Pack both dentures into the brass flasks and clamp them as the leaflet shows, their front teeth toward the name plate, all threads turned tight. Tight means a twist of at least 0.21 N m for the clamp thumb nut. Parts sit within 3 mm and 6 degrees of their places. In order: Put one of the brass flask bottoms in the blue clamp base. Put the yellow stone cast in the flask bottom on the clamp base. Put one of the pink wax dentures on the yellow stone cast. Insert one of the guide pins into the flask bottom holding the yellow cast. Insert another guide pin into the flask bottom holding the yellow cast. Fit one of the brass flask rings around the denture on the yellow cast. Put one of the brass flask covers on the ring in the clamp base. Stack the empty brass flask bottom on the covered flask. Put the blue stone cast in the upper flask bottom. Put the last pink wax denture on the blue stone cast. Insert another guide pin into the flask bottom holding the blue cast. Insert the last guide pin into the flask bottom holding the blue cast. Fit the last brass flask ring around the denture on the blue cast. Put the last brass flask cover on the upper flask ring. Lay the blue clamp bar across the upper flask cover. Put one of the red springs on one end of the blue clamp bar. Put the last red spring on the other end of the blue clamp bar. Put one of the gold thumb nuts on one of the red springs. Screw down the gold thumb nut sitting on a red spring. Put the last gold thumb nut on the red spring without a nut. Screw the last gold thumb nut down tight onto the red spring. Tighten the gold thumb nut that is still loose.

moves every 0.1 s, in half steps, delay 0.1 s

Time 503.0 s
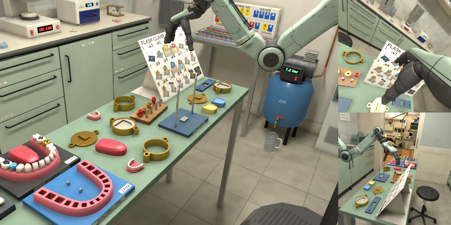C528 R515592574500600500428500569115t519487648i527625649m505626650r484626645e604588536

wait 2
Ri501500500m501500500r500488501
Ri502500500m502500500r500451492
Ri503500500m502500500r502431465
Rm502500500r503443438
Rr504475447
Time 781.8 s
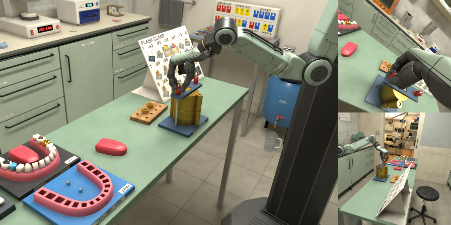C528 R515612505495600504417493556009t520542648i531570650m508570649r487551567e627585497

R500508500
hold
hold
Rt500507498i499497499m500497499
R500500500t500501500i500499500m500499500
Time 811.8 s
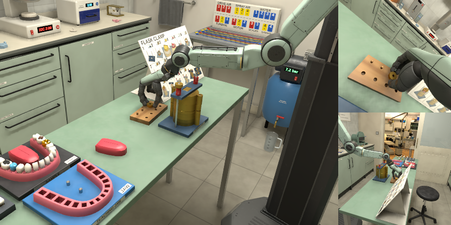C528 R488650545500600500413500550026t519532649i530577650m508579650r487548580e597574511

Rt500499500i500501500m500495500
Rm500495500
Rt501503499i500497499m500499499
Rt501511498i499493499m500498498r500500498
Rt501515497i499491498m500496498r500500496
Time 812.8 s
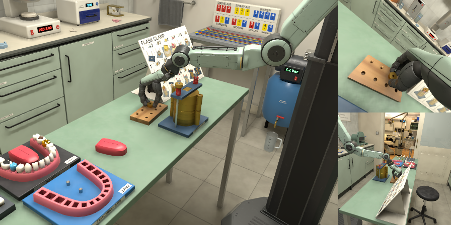C528 R488650545500600500413500550021t519534648i531574650m508574649r487548574e597574511

hold
R501496499t502516496m499493498r500501497
R501484499i498491497m499493497r500501497
R506466497t503517495r500501497
R516442497i498490497r500501498
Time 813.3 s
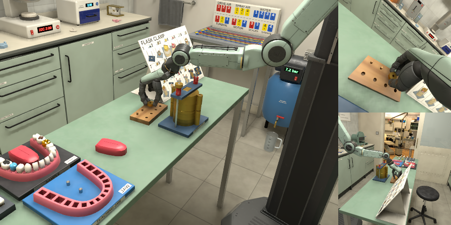C528 R488647544500600500413500550021t519534648i531574650m508574650r487550569e598575511

R527422494t503519495m500493497r500501499
R539412492t503521494i498488496m500492496
R550412490500502500500m500492497
R559416488
R566420484499502499500
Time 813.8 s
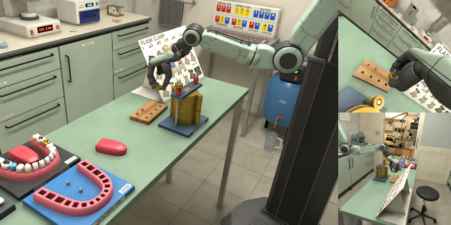C528 R498625542499600500414499550020t519535648i531574650m508574649r487551568e608579508

R572426484
R576428483500502497500
R580432482500504497500
R583436482
R583442482497502497500
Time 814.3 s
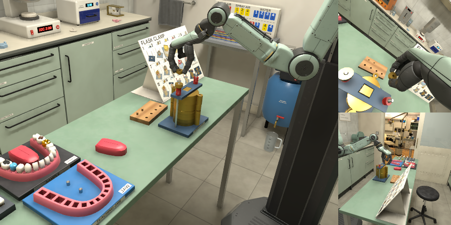C528 R519605538499600501415499553020t519535648i531574650m508574650r487551568e621584504

R576452483497502497500
R552476489500502497500
R526500493
R509508498
hold
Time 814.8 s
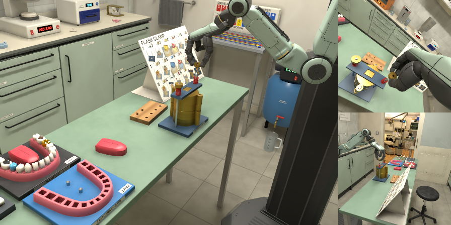C528 R533598534499600500416499554020t519535648i531574650m508574650r487551568e631585502

hold
hold
hold
hold
hold
R500502500
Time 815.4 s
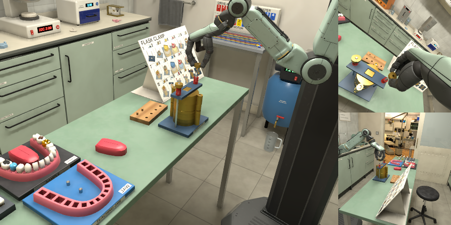C528 R533598535500600500416500554020t519535648i531574650m508574650r487551568e632585501

R500506500
R499508499
R500508497
R501508499
R500508500499500501500
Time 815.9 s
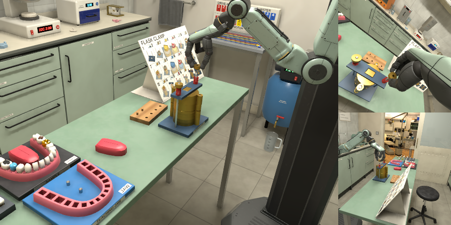C528 R533600534500600500416500554020t519535648i531574650m508574650r487551568e632586501

R500508500
R500510500
R499508499
R500506497
R501504499
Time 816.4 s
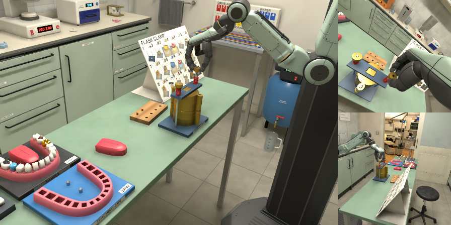C528 R533602534500600499416500554020t519535648i531574650m508574650r487551568e634586501

R500504500
R500504500
R500506500
R500506500
R500508500
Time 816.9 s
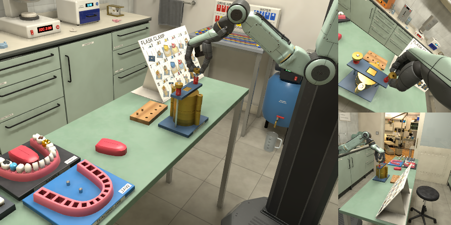C528 R533604534500600500416500554020t519535648i531574650m508574650r487551568e635586501

R500510500
R501510499
R500508500
R500508500
hold
